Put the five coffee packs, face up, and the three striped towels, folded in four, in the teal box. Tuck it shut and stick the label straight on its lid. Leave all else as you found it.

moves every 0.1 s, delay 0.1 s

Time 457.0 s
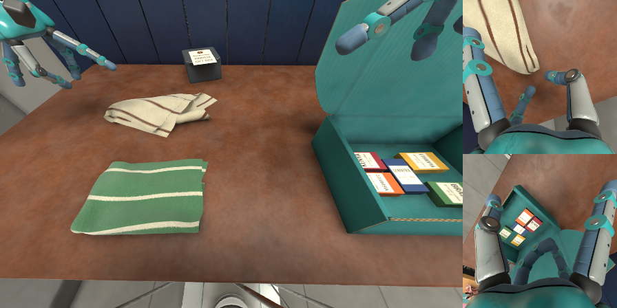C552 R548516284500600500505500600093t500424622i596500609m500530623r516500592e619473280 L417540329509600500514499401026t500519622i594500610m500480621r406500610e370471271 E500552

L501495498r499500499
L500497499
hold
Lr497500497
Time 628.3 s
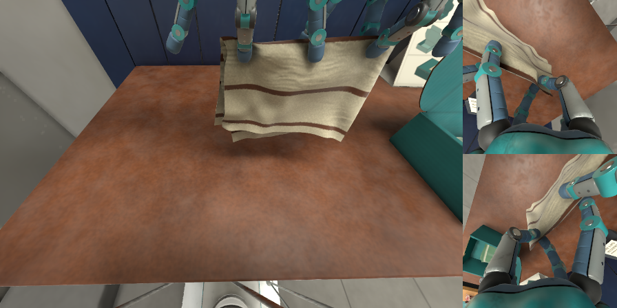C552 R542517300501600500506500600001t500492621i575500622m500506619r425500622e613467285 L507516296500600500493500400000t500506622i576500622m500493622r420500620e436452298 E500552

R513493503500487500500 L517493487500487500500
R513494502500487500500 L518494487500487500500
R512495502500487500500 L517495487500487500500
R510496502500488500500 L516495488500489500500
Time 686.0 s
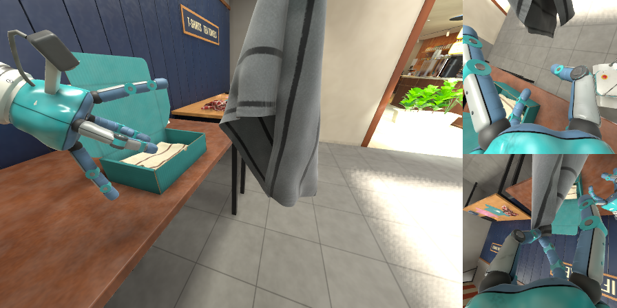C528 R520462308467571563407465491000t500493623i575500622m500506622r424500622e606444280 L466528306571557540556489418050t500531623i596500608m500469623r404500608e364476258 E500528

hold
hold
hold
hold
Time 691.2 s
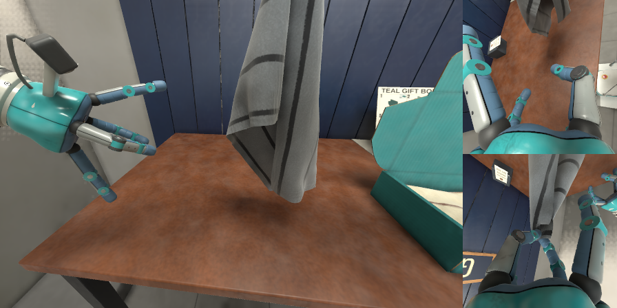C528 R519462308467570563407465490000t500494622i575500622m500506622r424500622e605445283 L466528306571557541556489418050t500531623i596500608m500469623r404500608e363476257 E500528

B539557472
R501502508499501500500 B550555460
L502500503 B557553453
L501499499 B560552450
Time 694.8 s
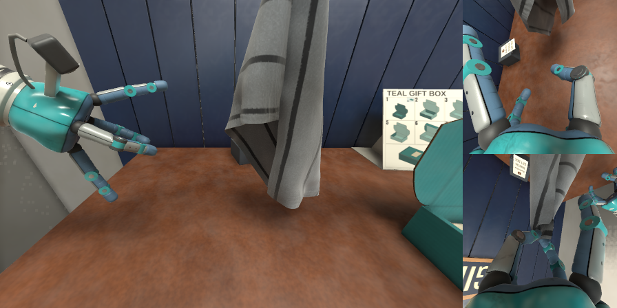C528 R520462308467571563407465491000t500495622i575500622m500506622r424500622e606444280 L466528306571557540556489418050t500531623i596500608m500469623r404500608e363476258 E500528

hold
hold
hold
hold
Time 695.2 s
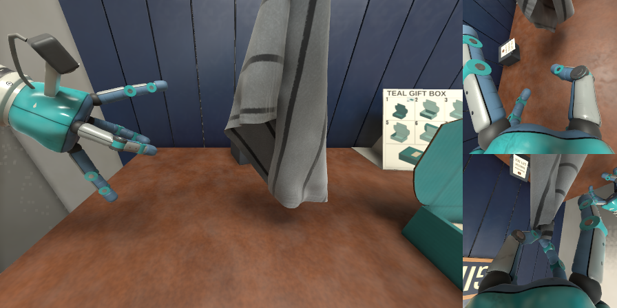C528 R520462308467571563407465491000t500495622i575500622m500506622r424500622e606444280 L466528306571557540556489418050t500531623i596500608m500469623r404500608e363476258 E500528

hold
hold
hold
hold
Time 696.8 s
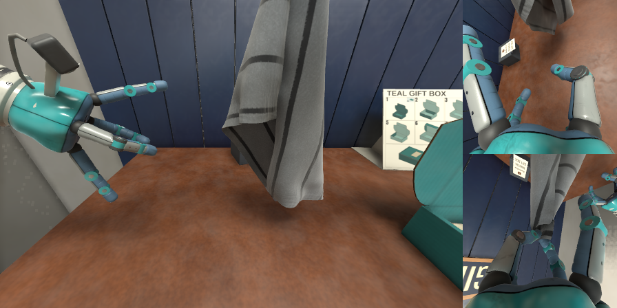C528 R520462308467571563407465491000t500495622i575500622m500506622r424500622e606444280 L466528306571557541556489418050t500531623i596500608m500469623r404500608e363476258 E500528

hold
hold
R501498499499501501500 L500498500
R501498499499502503500 L500498500501501500500
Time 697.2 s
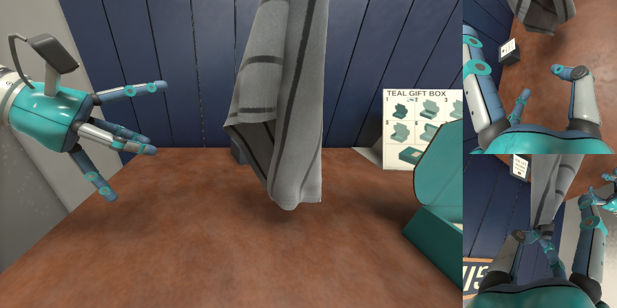C528 R520462308467571563407465491000t500495622i575500622m500506622r424500622e606444280 L466528306571557540556489418050t500531623i596500608m500469623r404500608e363476258 E500528

R501499500498503505500 L500498500502502500500
R500499501497503506500 L500498500502502500500
R500499501496504508500 L500498501502502500500
R500499501496505509500 L500497501502502499500
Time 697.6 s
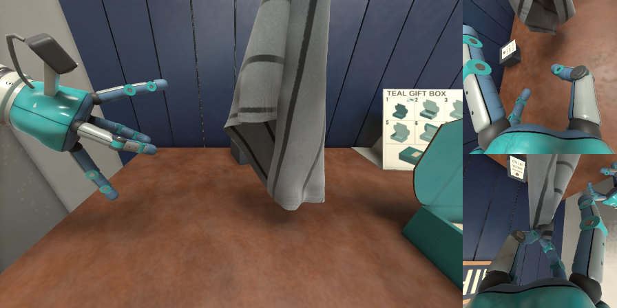C528 R520462309464570562410457497000t500495622i575500622m500506622r424500622e608446280 L466528306572556540554491416050t500531623i596500608m500469623r404500608e363476258 E500528

R501499501496505509500 L500497501502503499500
R501498501496505508500 L500497501502503500500
R501498501495505508500 L500498501502502500500
R501499501495504509500 L500497501502503499500
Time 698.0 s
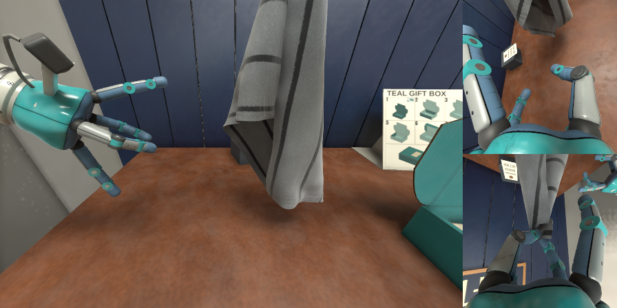C528 R520462310460569560416446507000t500495622i575500622m500506622r424500622e610449280 L466527307574555539550493414050t500531623i596500608m500469623r404500608e363474258 E500528

R501499501495504509500 L499497501502503499500
R501499501495505508500 L500497502502502499500
R500499501495505508500 L500497502502502499500
R500499501495505508500 L499497501502503500500
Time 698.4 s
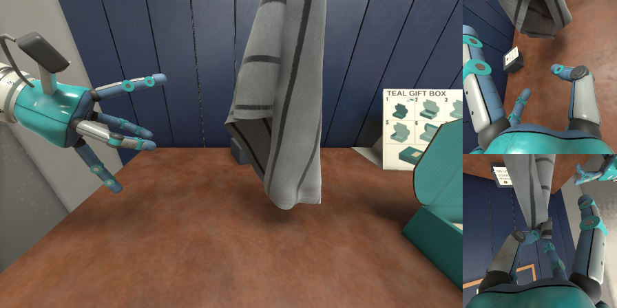C528 R520462310455568558425436518000t500495622i575500622m500506622r424500622e612452279 L466526308576552538547495412050t500531623i596500608m500469623r404500608e364472259 E500528

R501499502495504508500 L499497501502503500500
R501499501495504509500 L500497501502503499500
R500499501495505509500 L500497501
R500498501495505508500 L500497501501502499500
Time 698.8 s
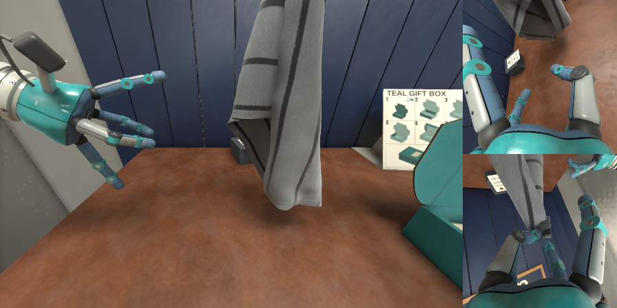C528 R520462311450567555436429528000t500495622i575500622m500506622r424500622e614454279 L466525309579551536543497410050t500531623i596500608m500469623r404500608e364469260 E500528

R501498502494504507500 L500497501502503499500
R501499502494504508500 L500496502502503499500
R500499501494505508500 L500496502502503499500
R500499501494505507500 L500496502502502499500
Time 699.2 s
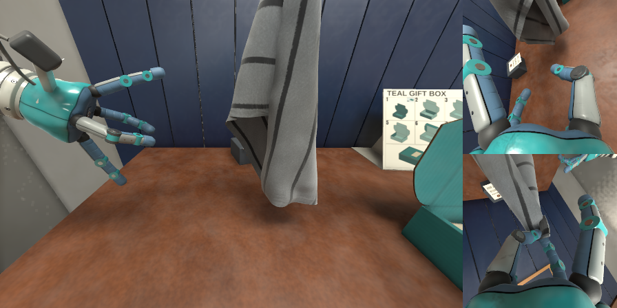C528 R521462312446565553447425539000t500495622i575500622m500506622r424500622e615457279 L466524310581549534539498408050t500531623i596500608m500469623r404500608e366464261 E500528

R500499501494504507500 L500497501501502499500
R500499501493504507500 L500497501501503498500
R501499502493504507500 L500496502
R501499502493504507500 L500496502501502499500
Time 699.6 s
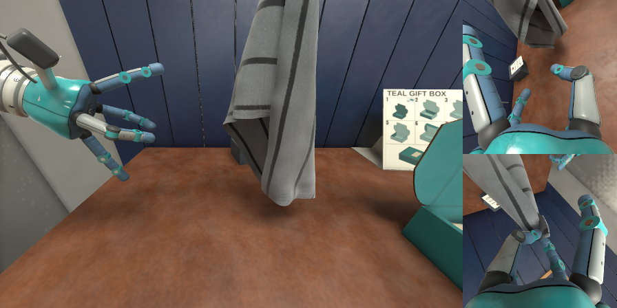C528 R521462313443565550458424550000t500495622i575500622m500506622r424500622e616459279 L466523311583546531536500407050t500531623i596500608m500469623r404500608e369459263 E500528

R500498501493504507500 L499496502502503499500
R500498501493504507500 L499496502502503498500
R500499501492504507500 L500496502501502498500
R500499501492503507500 L500496502501502499500
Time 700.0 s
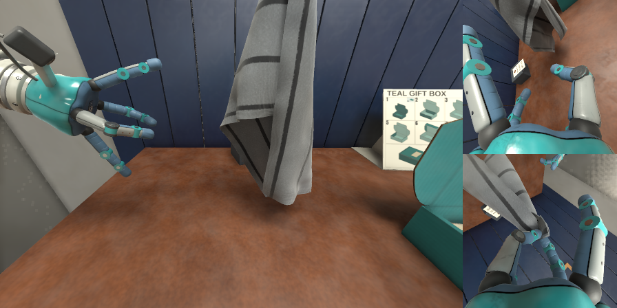C528 R521462314439564547470426561000t500495622i575500622m500506622r424500622e616461279 L466522312585544529532501405050t500531623i596500608m500469623r404500608e371455265 E500528

R500499501493503507500 L500495502501502499500
R500499502493504507500 L499496502501502498500
R500499502492504507500 L499496502501502498500
R500499501492503507500 L499496501500502498500
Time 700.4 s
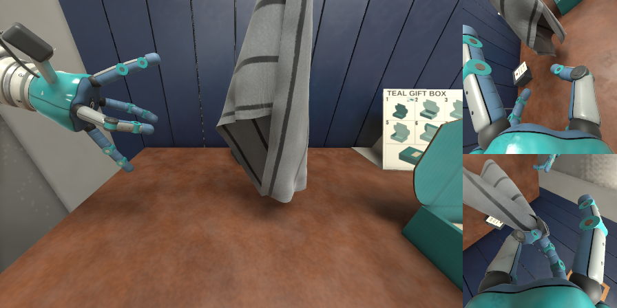C528 R521462315435562543481432570000t500495622i575500622m500506622r424500622e617464279 L465521313587541527529501404050t500531623i596500608m500469623r404500608e372453266 E500528

R501499501493503507500 L500496502501502498500
R501499501493503507500 L500496502501502499500
R500499501492503507500 L499496501500502499500
R500499501492502507500 L499495502500502498500
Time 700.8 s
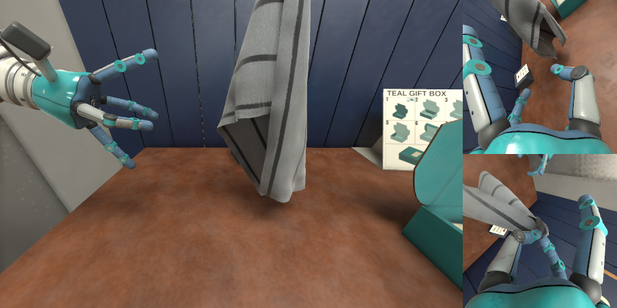C528 R521463316430560539492439579000t500495622i575500622m500506622r424500622e618467278 L465520314589539525526501403050t500531623i596500608m500469623r404500608e374452267 E500528

R500499501492502507500 L500495502501502498500
R500499501492503507500 L500496502501502498500
R500498501493503507500 L499496502500502498500
R500499501493502507500 L499496502500502498500
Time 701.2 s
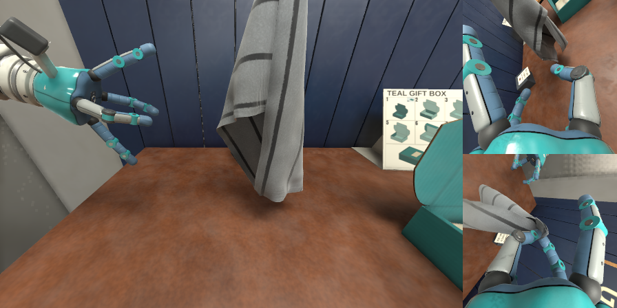C528 R521463317425556535501449586000t500495622i575500622m500506622r424500622e619470278 L465518315591536522523501403050t500531623i596500608m500469623r404500608e375451268 E500528

R500499501492502507500 L500495502501502498500
R500499501492502507500 L499495502501502498500
R500499501492502507500 L499496501500502498500
R500499501492502507500 L499496501
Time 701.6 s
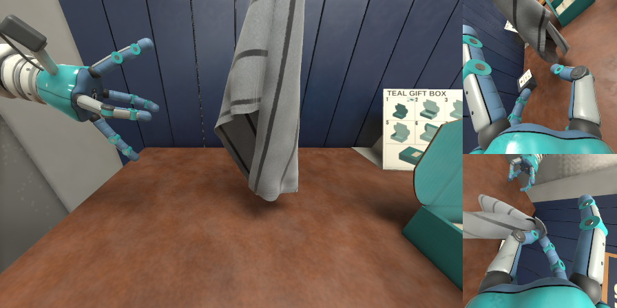C528 R521463318420552531509460591000t500495622i575500622m500506622r424500622e619474278 L465517316592533519520501402050t500531623i596500608m500469623r404500608e376451269 E500528

R500499500493501506500 L499496502500501499500
R500499500494501505500 L499496502500501498500
R500499500496501504500 L500497500500501498500
R500499500497501503500 L500497500
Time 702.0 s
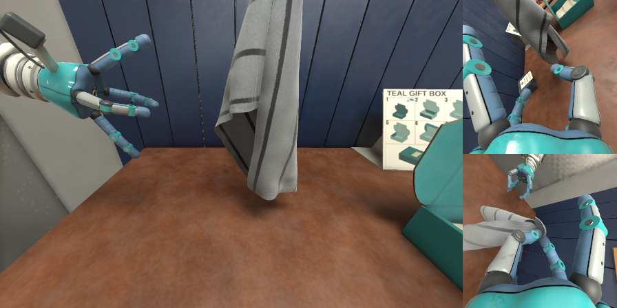C528 R521463319417548528514470594000t500495622i575500622m500506622r424500622e620476277 L464516317593531517518500402050t500531623i596500608m500469623r404500608e376451269 E500528

hold
hold
L500499499
hold
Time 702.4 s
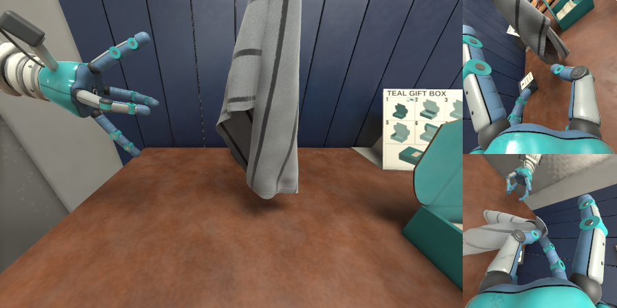C528 R521463319416547527516473595000t500495622i575500622m500505622r424500622e620477277 L465515317594531517518500402050t500531623i596500608m500469623r404500608e376450269 E500528

hold
hold
hold
hold
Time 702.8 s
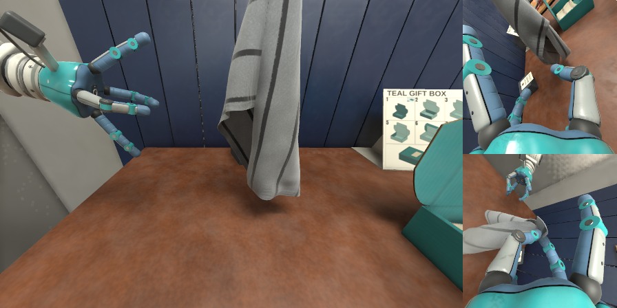C528 R521463319416547527515473595000t500495622i575500622m500505622r424500622e620477277 L465515317594531517518500402050t500531623i596500608m500469623r404500608e376450269 E500528

hold
hold
hold
hold
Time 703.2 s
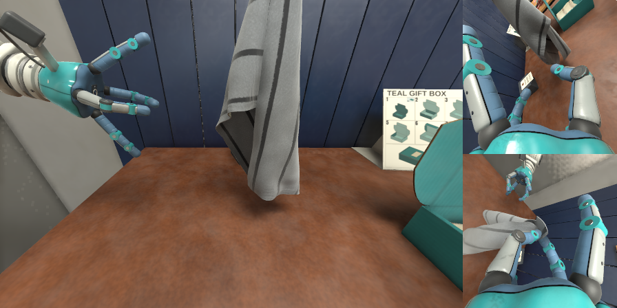C528 R521463319416547527515473595000t500495622i575500622m500505622r424500622e620477277 L465515317594531517518500402050t500531623i596500608m500469623r404500608e376450269 E500528

hold
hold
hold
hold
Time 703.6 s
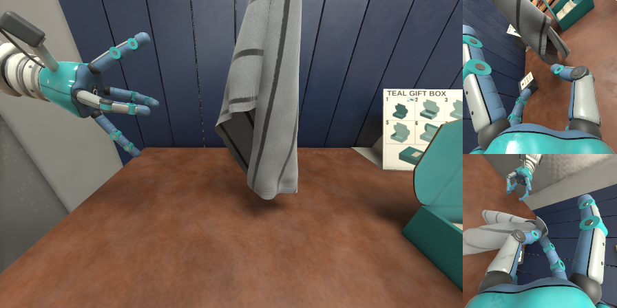C528 R521463319416547527515473595000t500495622i575500622m500505622r424500622e620477277 L465515317594531517518500402050t500531623i596500608m500469623r404500608e376450269 E500528

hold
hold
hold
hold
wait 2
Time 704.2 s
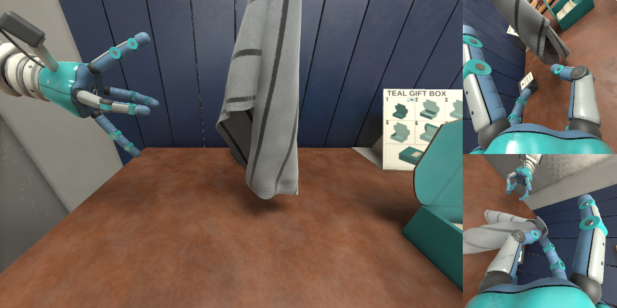C528 R521463319416547527515473595000t500495622i575500622m500505622r424500622e620477277 L465515317594531517518500402050t500531623i596500608m500469623r404500608e376450269 E500528

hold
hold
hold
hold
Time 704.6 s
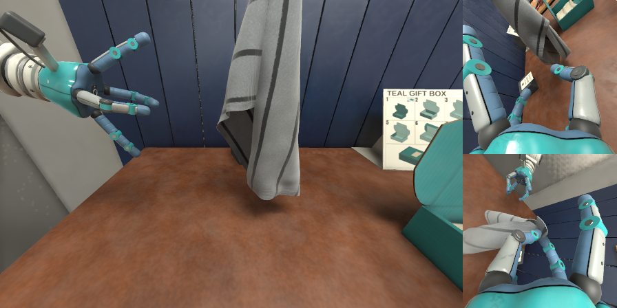C528 R521463319416547527515473595000t500495622i575500622m500505622r424500622e620477277 L465515317594531517518500402050t500531623i596500608m500469623r404500608e376450269 E500528

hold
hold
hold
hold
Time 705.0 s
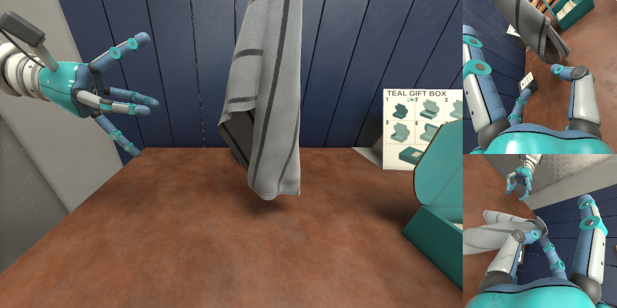C528 R521463319416547527515473595000t500495622i575500622m500505622r424500622e620477277 L465515317594531517518500402050t500531623i596500608m500469623r404500608e376450269 E500528

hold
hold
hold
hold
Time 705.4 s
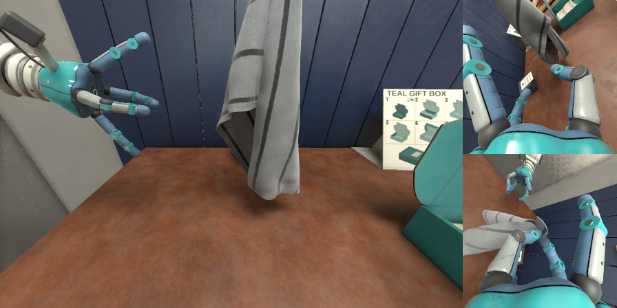C528 R521463319416547527515473595000t500495622i575500622m500505622r424500622e620477277 L465515317594531517518500402050t500531623i596500608m500469623r404500608e376450269 E500528

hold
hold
Re505490496
Re511477490 Le500500500
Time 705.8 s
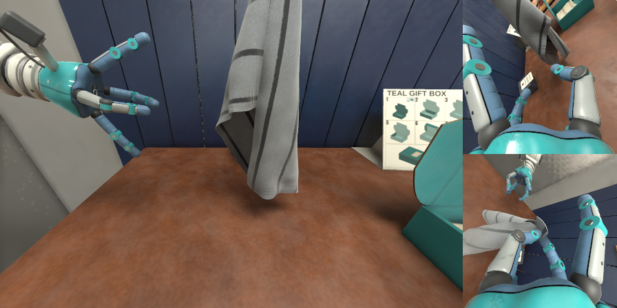C528 R520463319416547527515473595000t500495622i575500622m500505622r424500622e620475277 L465515317594531517518500402050t500531623i596500608m500469623r404500608e376450269 E500528

Re513471487
Re509470488
R501499499e507471488
Re506473488
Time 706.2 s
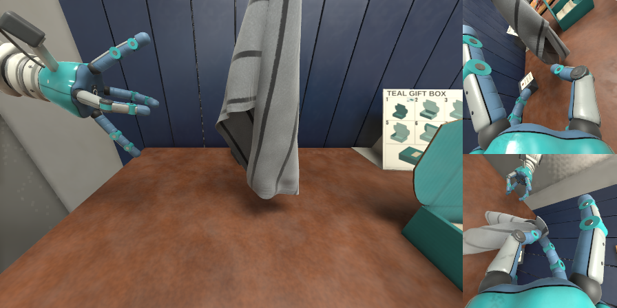C528 R520463319416547527515472595000t500495622i575500622m500505622r424500622e625462271 L465515317594531517518500402050t500531623i596500608m500469623r404500608e376450269 E500528

Re504473488
Re502475489
R500498499499500500500e501477490
Re500477490
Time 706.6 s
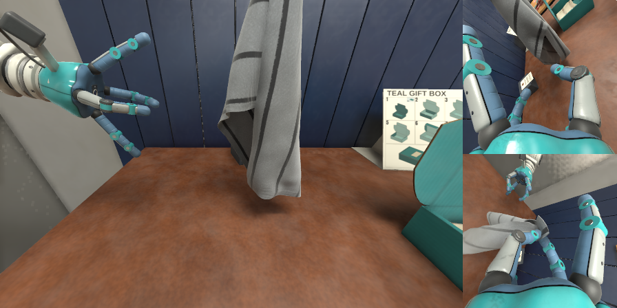C528 R520463319416547527515472595000t500495622i575500622m500505622r424500622e626451266 L465515317594531517518500402050t500531623i596500608m500469623r404500608e376450269 E500528

R501498500e500479490
Re499481491
R500498499500501500500
hold
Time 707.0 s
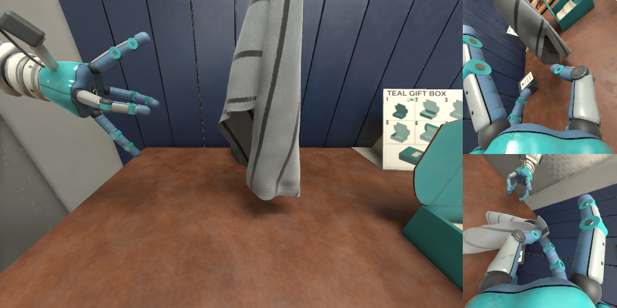C528 R521463319416547527515473595000t500495622i575500622m500505622r424500622e625443263 L465515317594531517518500402050t500531623i596500608m500469623r404500608e376450269 E500528

R500499499
hold
hold
L501503498501501500500t500502500m500498500
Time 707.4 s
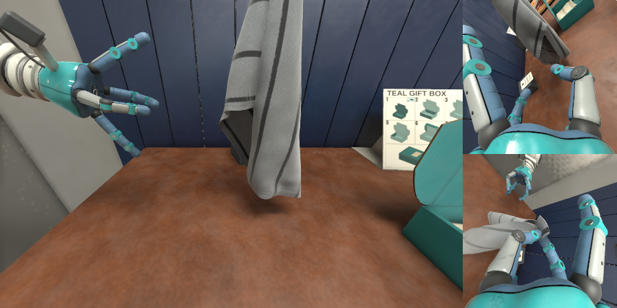C528 R521463319416547527516473595000t500495622i575500622m500505622r424500622e625443263 L465515317594531517518500402050t500531623i596500608m500469623r404500608e376450269 E500528

L502507496502502499500
L503512495503503499500
L505516495504504499500
L507519494505505498500
